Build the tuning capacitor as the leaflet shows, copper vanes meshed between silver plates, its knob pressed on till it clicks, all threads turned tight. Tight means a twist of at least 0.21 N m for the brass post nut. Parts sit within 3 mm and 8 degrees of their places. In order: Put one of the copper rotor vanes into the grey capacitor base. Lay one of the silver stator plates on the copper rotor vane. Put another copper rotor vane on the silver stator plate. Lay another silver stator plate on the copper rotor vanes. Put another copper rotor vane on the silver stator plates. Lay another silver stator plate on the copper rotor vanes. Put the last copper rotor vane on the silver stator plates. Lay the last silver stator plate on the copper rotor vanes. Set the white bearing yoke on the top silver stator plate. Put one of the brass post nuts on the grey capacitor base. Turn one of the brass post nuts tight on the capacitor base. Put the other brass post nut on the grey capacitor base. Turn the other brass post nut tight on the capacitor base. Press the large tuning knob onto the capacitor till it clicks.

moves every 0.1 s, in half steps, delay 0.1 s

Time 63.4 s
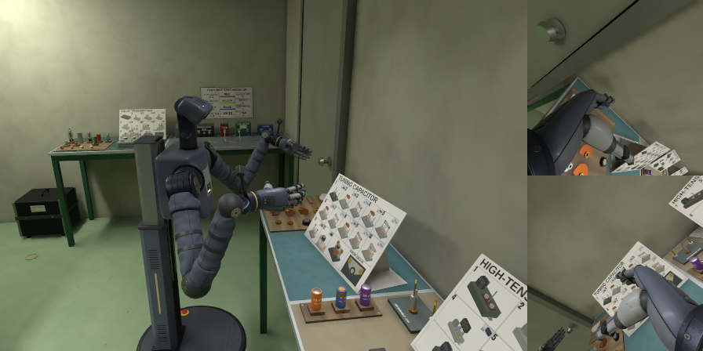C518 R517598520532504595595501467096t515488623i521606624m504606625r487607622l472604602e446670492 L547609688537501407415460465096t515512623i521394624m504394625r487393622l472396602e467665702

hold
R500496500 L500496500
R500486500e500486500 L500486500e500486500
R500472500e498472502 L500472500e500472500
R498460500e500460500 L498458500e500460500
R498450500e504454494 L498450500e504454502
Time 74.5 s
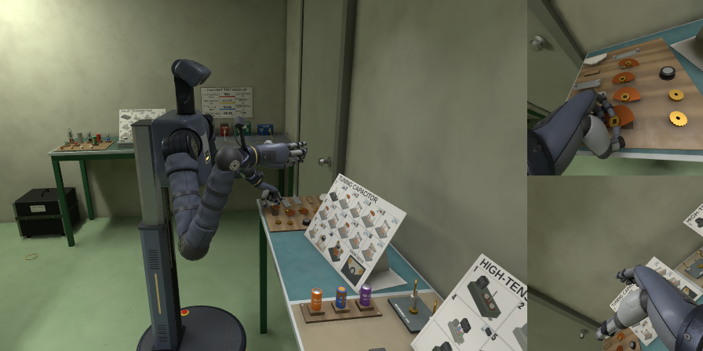C518 R517564520532504595595501467096t515488623i521606624m504606625r487607622l472604602e446636492 L510670641512596474412497452009t517470607i518438608m506455565r490458558l478459553e431643701

L510448498502502494500t500497498l500500499
L520428493506504490500i501505498
L532416491508506484500e556502486
L542410489509506480500t500498498e568498484
L546408487511508478500i500505498e573494480
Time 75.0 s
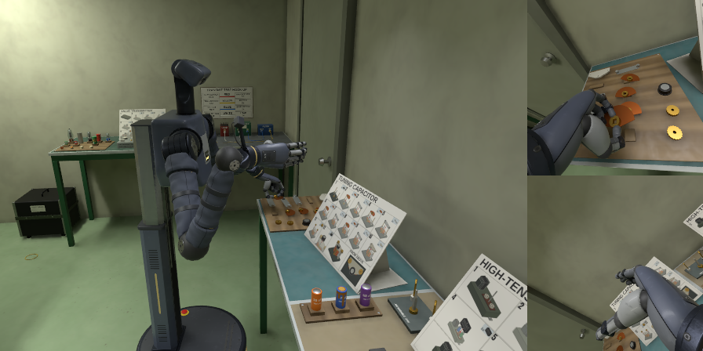C518 R517564520532504595595501467096t515488623i521606624m504606625r487607622l472604602e446636492 L515655640518596477411506454009t518470607i519438608m507455563r490457556l478458551e440643699

L548406487513508476500e577490478
L550406487515508474500e579486478
L550406487515508476500r500500501l501500501e577480478
L550408487515508476500e575474480
L546416487513508478500e568472484
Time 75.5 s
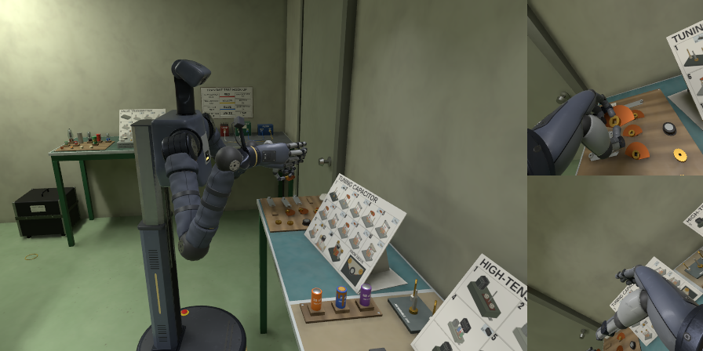C518 R517563520532504594595501467096t515488623i521606624m504606625r487607622l472604602e446636492 L529630637538592487412531463009t518470607i518438608m507455563r490457556l478458551e460640694

L538430489511506482500e554474486
L522458493
L506486498502500496500
L500498502500500498500
L498500502
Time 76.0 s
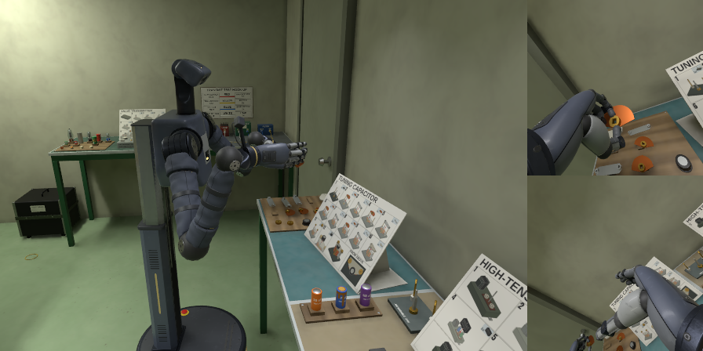C518 R517564520532504595595502467096t515488623i521606624m504606625r487607622l472604602e446636492 L537615634549587493416545470009t518470607i518438608m507455563r490457557l479458552e472635690

hold
B499500496
B498500488
B497500479
L498498498 B496500471
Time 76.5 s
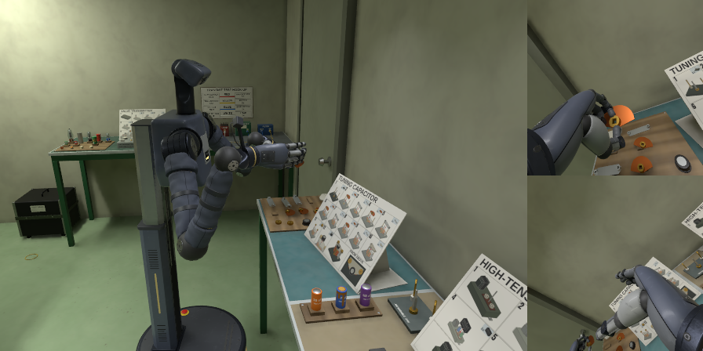C518 R516564519534504594594502466096t515488623i521606624m504606625r487607622l472604602e444636491 L537615633549587492416545471009t518470607i518438608m507455563r490457557l479458552e473635690

R498500496 L500500496 B495500463
B494500455
R498500498 B493500449
Lt499499498m500500501 B492500443
Lt499500499i501503499m500500502r500501501l500501501 B491501437
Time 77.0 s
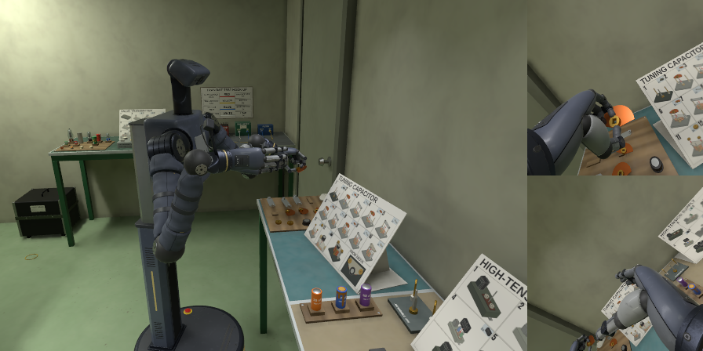C518 R500564504547504588588502453096t515488623i521606624m504606625r487607622l472604602e425636488 L538615614548587485412545484009t518470607i518438608m507455563r490457557l479458552e483635680

Lm500501503r500501502l500501502 B490501431
L498498499i501504498m500501503 B489501427
Lr500500502 B489501424
R498498501 Lt500498499 B489501421
R498498501 Li501505498r499500500 B489501419
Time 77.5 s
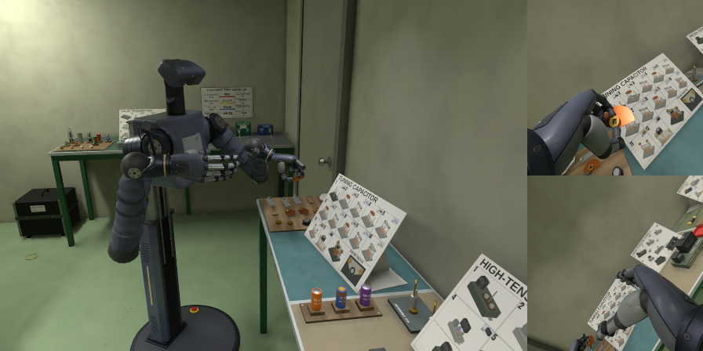C518 R470564487566504575575502434096t515488623i521606624m504606625r487607622l472604602e390636489 L533615584543587474411545504009t517471607i518438608m506456567r490458559l478459554e496635659

R498500501 Lm500499499r500500499l500500499 B488501418
Lt500498498m500499498r500500498 B488501418
B488501418
B488501419
Lm500500499r500499499l501499499 B489501422
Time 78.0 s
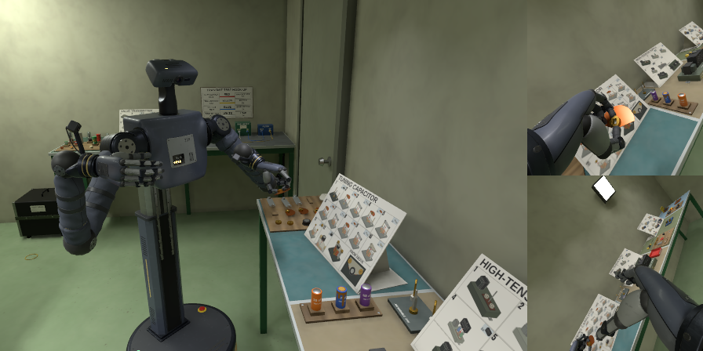C518 R426564475586504551551502414096t515488623i521606624m504606625r487607622l472604602e351636502 L516615549533587463417545531009t517471607i519438608m506455566r490458559l478459553e504635631

B490501426
B490501430
B490501434
B491501439
B492501445
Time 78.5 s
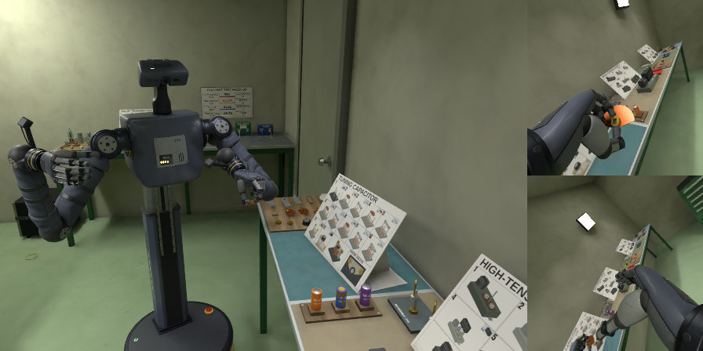C518 R381564478597504522522502402096t515488623i521606624m504606625r487607622l472604602e320636523 L489615520520587454430545555009t517471606i519438608m506455565r490457558l479458552e503635605

L502500501 B493501452
R504500500 B495501460
B496501468
B497500475
L502500501 B497500483
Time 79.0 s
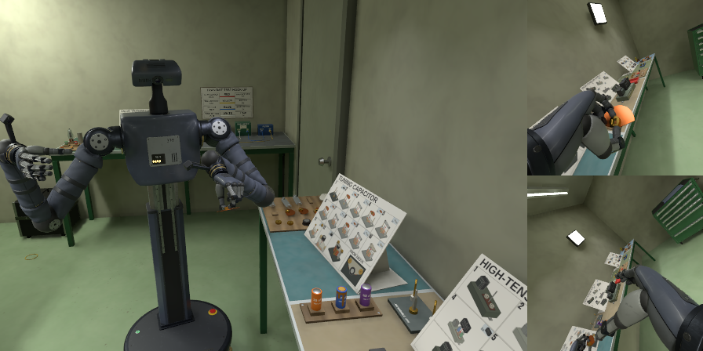C518 R357564485600504505505501400096t515488623i521606624m504606625r487607622l472604602e305636540 L471615508512587452441545567009t517471606i519438608m506455565r490457558l479458552e499635590

R503498499 L503500503 B499500491
B502500498
R503500499 B509500500
B519500500
B529500499
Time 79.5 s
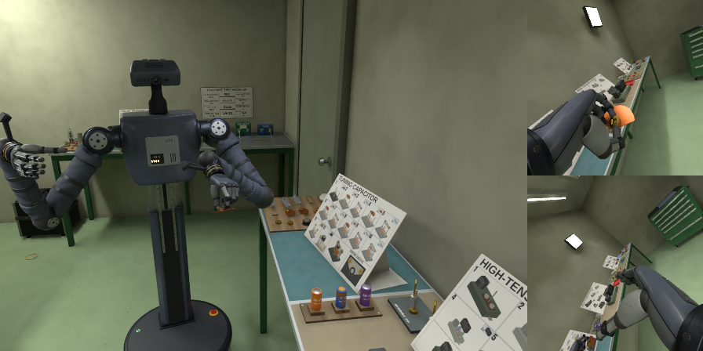C518 R354563486600504502502501400096t515488623i521606624m504606625r487607622l472604602e303636542 L468615506510587451443546568009t517471606i519438608m506455565r490457558l479458552e499635586

B537500499
B545500499
B552500499
B558500499
L501500496 B562500500
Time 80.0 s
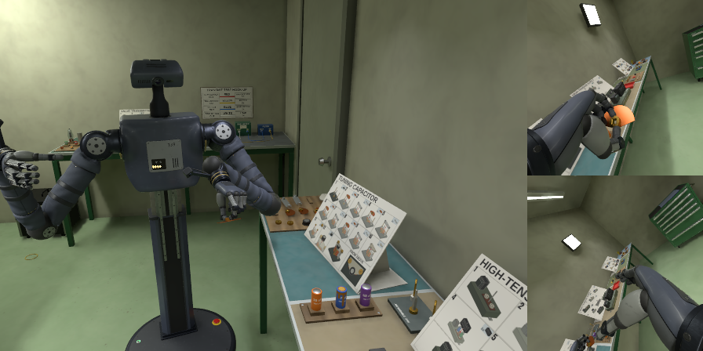C518 R361563468600504502502501400096t515488623i521606624m504606625r487607622l472604602e311636522 L475615489511587451443546568009t517471606i519438608m506455565r490457558l479458552e506635566

B566500501
B568500501
B569500501
B568500501
B567500502
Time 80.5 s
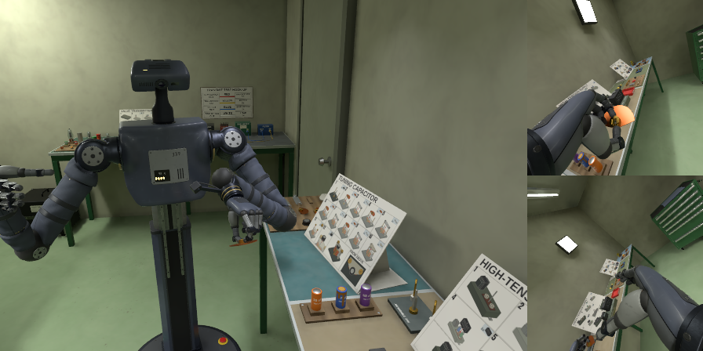C518 R374564431600504502502502400096t515488623i521606624m504606625r487607622l472604602e323636488 L489615452511587451443545568009t517471606i519438608m506455565r490457558l479458552e519635533

B564500502
B559500501
B553500501
B547500501
B539500501
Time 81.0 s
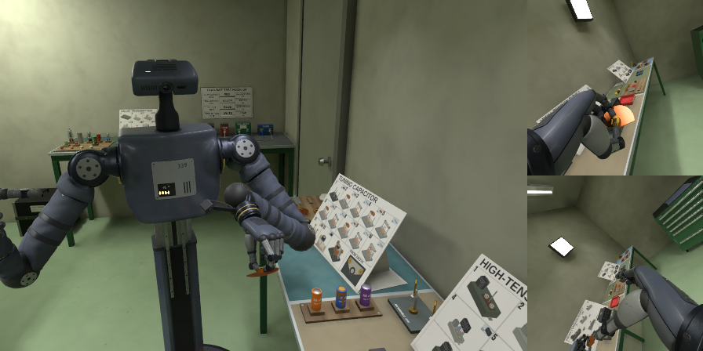C518 R386564402600504503503502400096t515488623i521606624m504606625r487607622l472604602e335636456 L500615423511587452442545568009t517471606i519438608m506455565r490457558l479458552e530635502

B531500500
B522500500
B513500500
B504500502
B502500509
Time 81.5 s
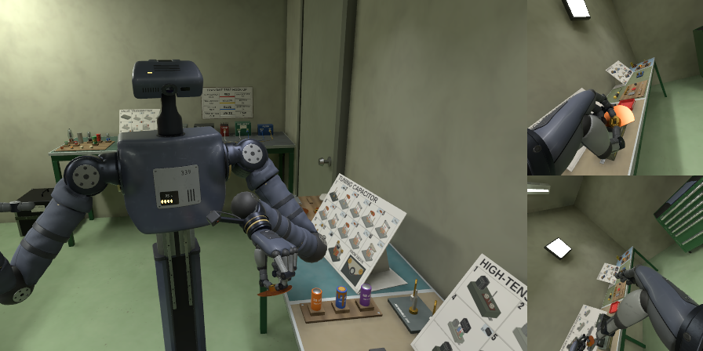C518 R392564385600504503503502400096t515488623i521606624m504606625r487607622l472604602e340636442 L506615406511587452442545568009t517471606i519438608m506455565r490457558l479458552e536635488

B504500520
R504500499 B508500531
L506504496 B511501540
B515501549
L504500502 B517501556
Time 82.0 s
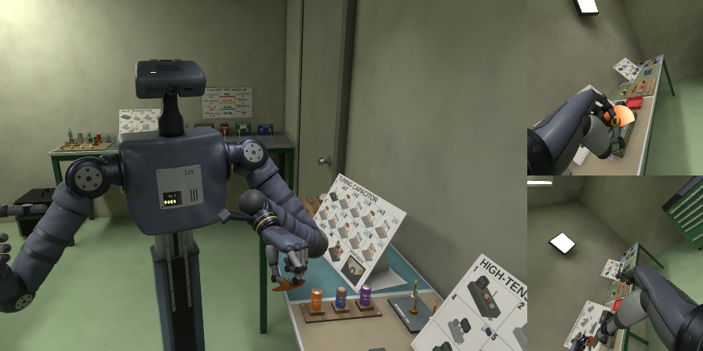C518 R404564380599504511511501401096t515488623i521606624m504606625r487607622l472604602e348636432 L516615411515587452437545563009t517471606i519438608m506455565r490457558l479458552e539635494

B518501563
R502500501 B519501569
B521502574
B523502577
B523502578
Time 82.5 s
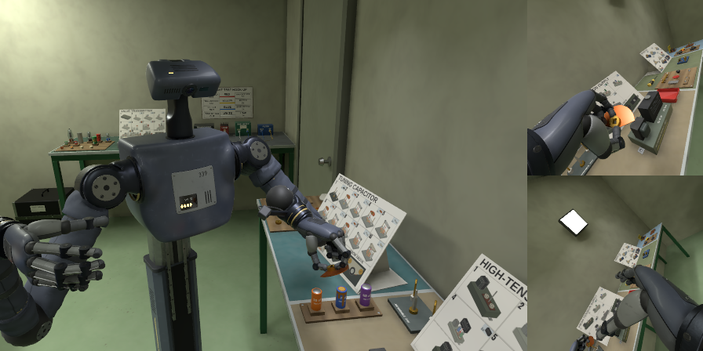C518 R442564369593504535535501407096t515488623i521606624m504606625r487607622l472604602e375636405 L543615427526587457423545545009t517471606i519438608m506455565r490457558l479458552e545635513

L501500501 B523502577
R500498503 Lt501498499i500504498 B522502577
B521502574
B520502570
B519502564
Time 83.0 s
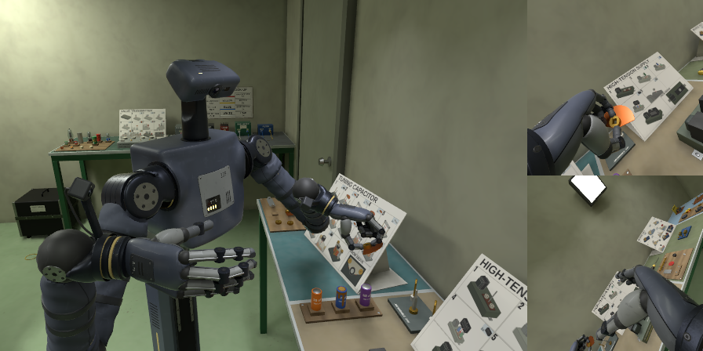C518 R490564368579504561561502421096t515488623i521606624m504606625r487607622l472604602e415636383 L569615453537587467413545521009t518471607i518438608m506455565r490457558l479458552e545635536

B516501557
R496500500 Lt500499499i501503499 B514501549
Li500503499m500500501r500501501l500501501 B512501542
L497498499t499499499m500501502r500501502l500501502 B509501532
B505501521
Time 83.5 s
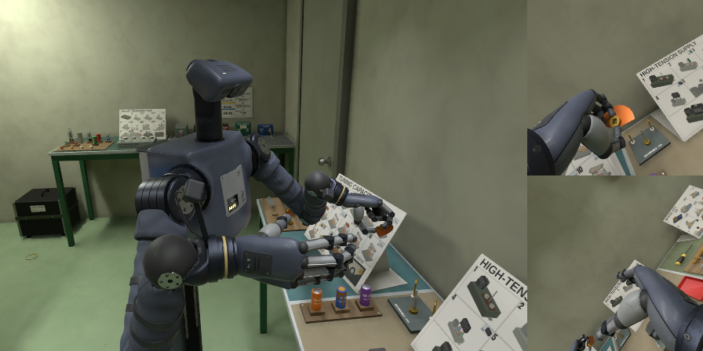C518 R522564376565504576576501435096t515488623i521606624m504606625r487607622l472604602e446636375 L583615475543587475411545503009t518471607i518438608m506455565r490458558l479459552e542635552

Li501504498m500500502 B502501511
R493498498 L495498498
Li501505498
Lt500498499m500500499r500500499
Lm500500498l500500499
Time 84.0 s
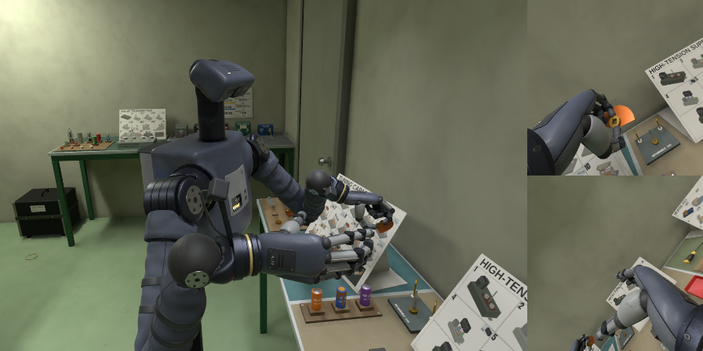C518 R527563378562504579579501438096t515488623i521606624m504606625r487607622l472604602e451636375 L584615480544587477411545499009t517471607i518438608m506456567r490458560l479459554e541635554

Lt500497498r499499498
Lm500500498
Lt500498498l500499499
hold
hold
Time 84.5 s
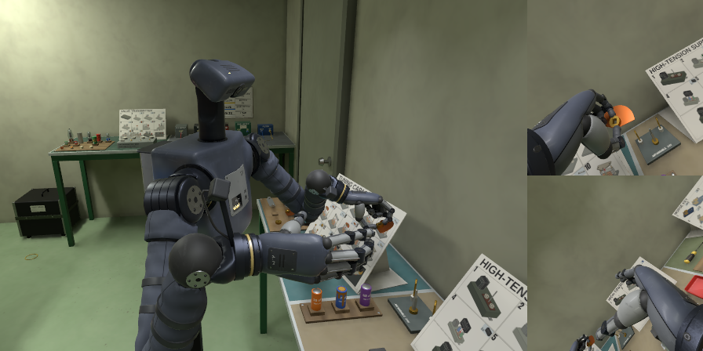C518 R528563379562504579579501438096t515488623i521606624m504606625r487607622l472604602e451636375 L584615480544587477411545499009t518471607i518438608m507456565r490458558l478459553e541635554

L518518491498494505500 B500500500
L536536482498490511500
L550550473497486516500
L558558467496482519500
L564568465495478521500
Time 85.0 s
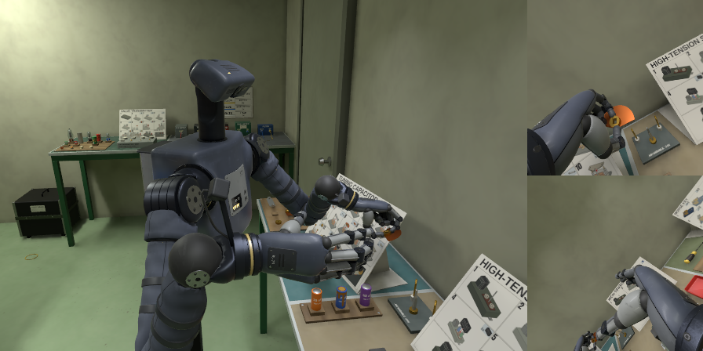C518 R528563379562504579579501438096t515488623i521606624m504606625r487607622l472604602e451636375 L589620477540589478409540494009t518471607i518438608m507456565r489458558l478458552e540637550

L566572464496476523500e508500443
L563570468498474524500
L556566472499474526500
L539556479501476525500
L525544486501480521500
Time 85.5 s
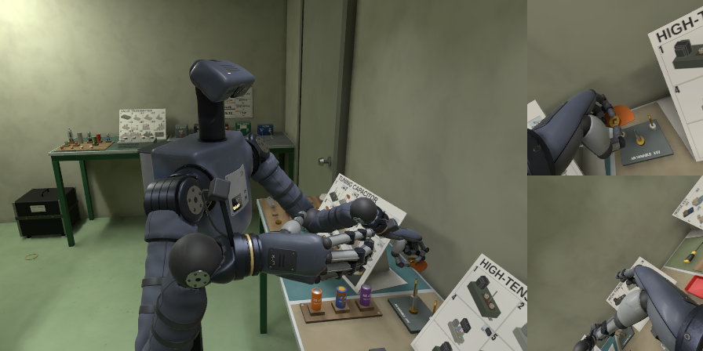C518 R528564379562504579579502438096t515488623i521606624m504606625r487607622l472604602e451636375 L607641468522596483406517470009t518471607i518438608m507456565r489458558l478458552e542637534

L512530493502484516500
L504520500503488514500
L501512502501494508500t499499499i501504498
L500508500i501503498m500500501r500500501l501501501
Lm500500502r500501502
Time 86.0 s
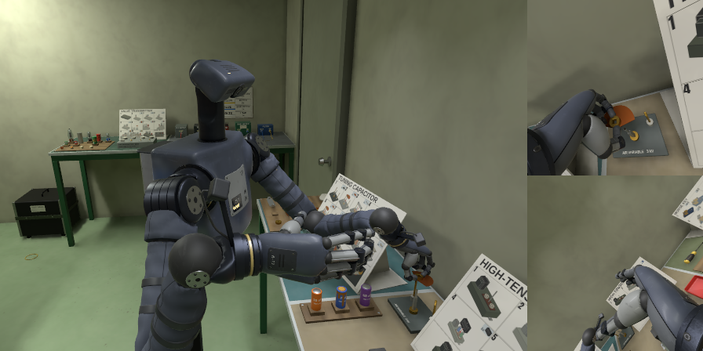C518 R528563378562504579579501438096t515488623i521606624m504606625r487607622l472604602e451636375 L610649466510599487409503458009t518471607i518438608m507456565r489458558l478458552e543635525

Lt499499499i500504498l501501502
Lm500500502
hold
L500502500
L497512497499498498500
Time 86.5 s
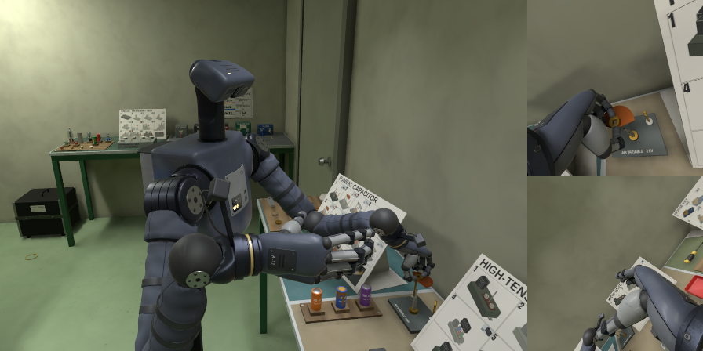C518 R528563378562504579579501438096t515488623i521606624m504606625r487607622l472604602e451636375 L610650466510599487409503458009t517471607i518438608m506456567r490458560l479460554e543635525

L493524494499496496500
L495530493499496496500
L497530497
L499524498
L500520500
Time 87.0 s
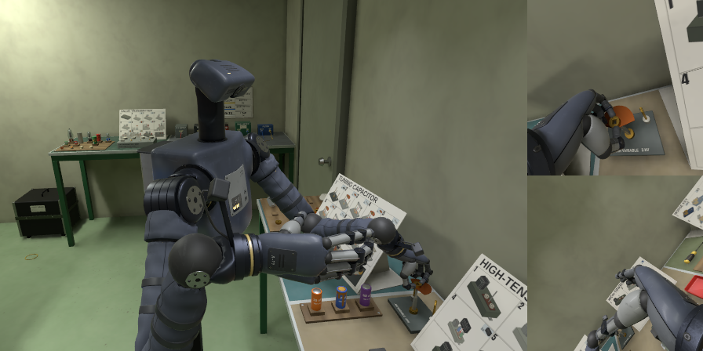C518 R528564378562504579579502438096t515488623i521606624m504606625r487607622l472604602e451636375 L609656465512598486410505456009t517471607i518438608m506456567r490458560l479460554e540638525

L500510500
hold
hold
hold
L500518500501498497500
L500536500503496497500e494504502
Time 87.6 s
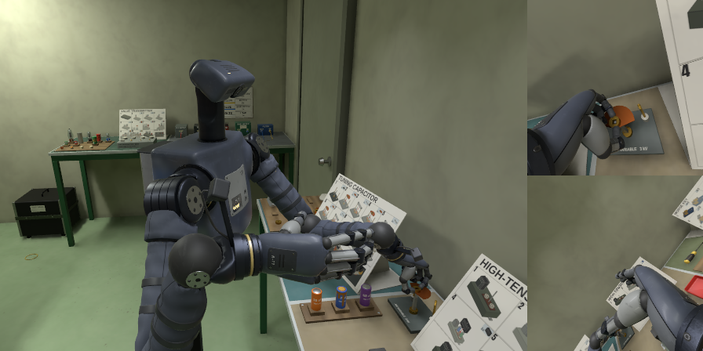C518 R528564378562504579579501438096t515488623i521606624m504606625r487607622l472604602e451636375 L609659465512598486410505456009t517471607i518438608m506456567r490458560l479460554e539638525

L498546501
L500544500
L500546500
L500542500t500499499i500503499r500500501
L500528500t500500499i500501500r500500501
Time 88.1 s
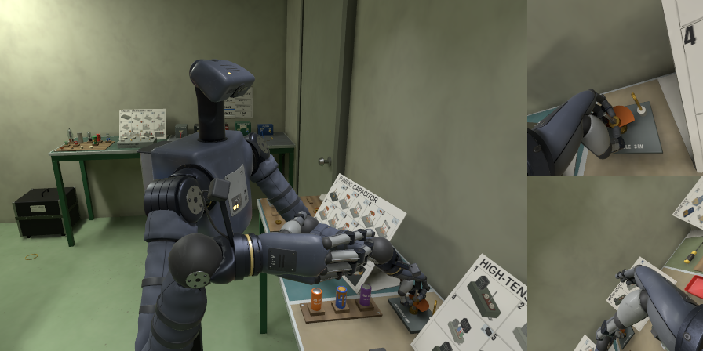C518 R528564378562504579579501438096t515488623i521606624m504606625r487607622l472604602e451636375 L609670465513598488411507455009t517471607i518438608m506456567r490458560l479460554e537640526

L500514500t500501500i500499500r500500499
Lt500502500i500498499r500500499
Lt500504500i500497499
Lt499505501i499496500
Lt500502500i499495500m500500503r500500502l500500502
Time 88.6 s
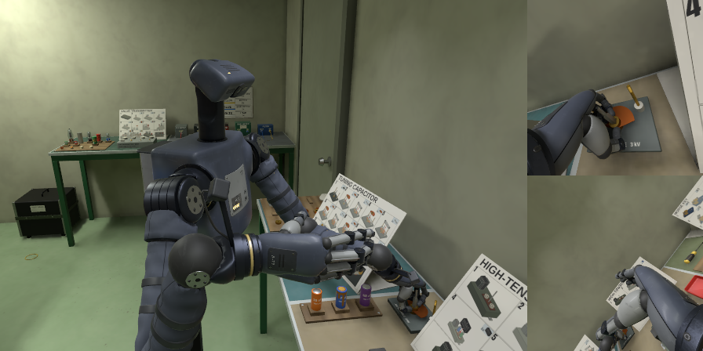C518 R528564378562504579579501438096t515488623i521606624m504606625r487607622l472604602e451636375 L609674464514598488411507455013t517473607i518436607m506456567r490458560l479460554e536641526

Lm500501505r500502503l500501504 E502500
Lm500500505r500502504 E517502
Lr500501503 E545506
Lm500500502r500500502l501500501 E579510
Lr500500502l501500501 E609514
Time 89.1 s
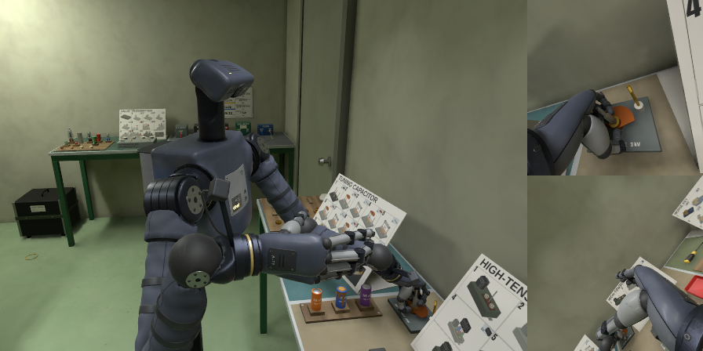C518 R528564378562504579579501438096t515488623i521606624m504606625r487607622l472604602e451636375 L609674465514598488411507455017t517476607i517431607m506456573r490460564l478461558e536641526

E628516
E633517
E623515
E598512
E563508
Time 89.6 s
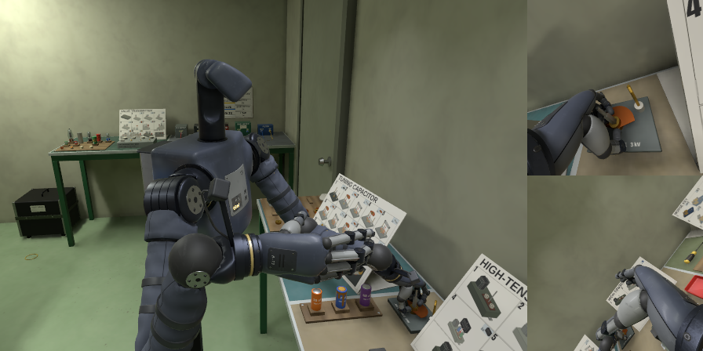C518 R528563378562504579579501438096t515488623i521606624m504606625r487607622l472604602e451636375 L609674465514598488411507455017t517476607i517431607m506457574r490460566l479461559e536641526

hold
hold
hold
hold
hold
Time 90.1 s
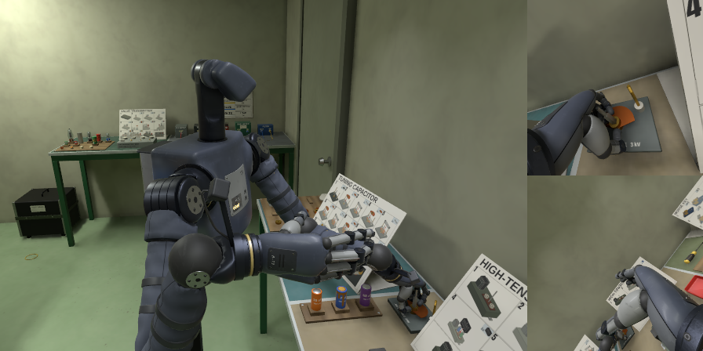C518 R528563378562504579579501438096t515488623i521606624m504606625r487607622l472604602e451636375 L609674465514598488411507455017t517476607i517431607m506457574r490460566l479461559e536641526

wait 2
R500492500e500492500 L499492502e503490502
R500476500e500478500 L499476502e503476502
R499460502e501462498 L500460500e501462498
R499452502e500454496 L500452500e501456498
R499452502e500454496 L500452500e501456498
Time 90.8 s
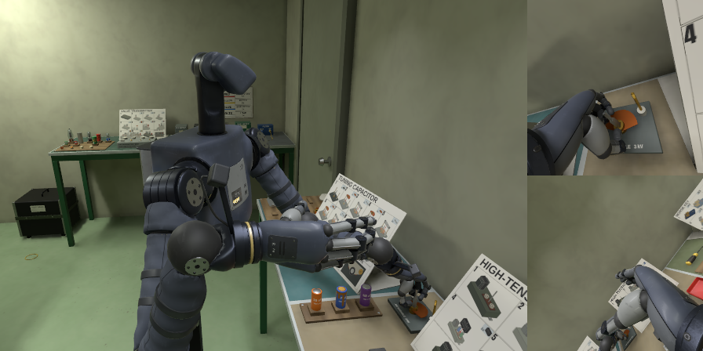C518 R528557379562504579579501438096t515488623i521606624m504606625r487607622l472604602e452631374 L609668465514598488411507455017t517476607i517431607m506457574r490460566l479461559e536636526

R500460500e500460500 L499460502e500458500
R500472500e497470508 L500474500e497464501
L500490500
hold
hold
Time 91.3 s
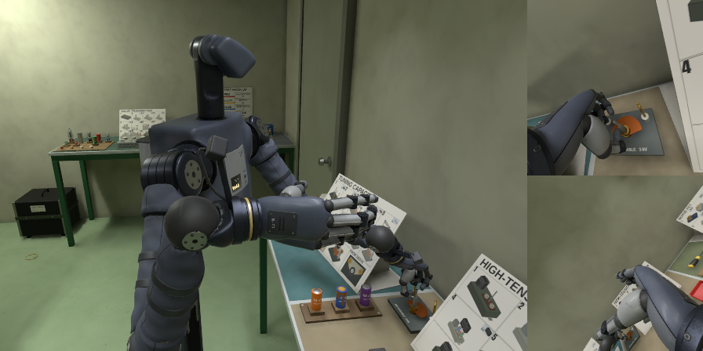C518 R527550379562504579579502438096t515488623i521606624m504606625r487607622l472604602e451622375 L609660465514598488411507455017t517476607i517431607m506457574r490460566l479461559e536627526

hold
hold
L499492502
L499484502
R500500500 L502478501
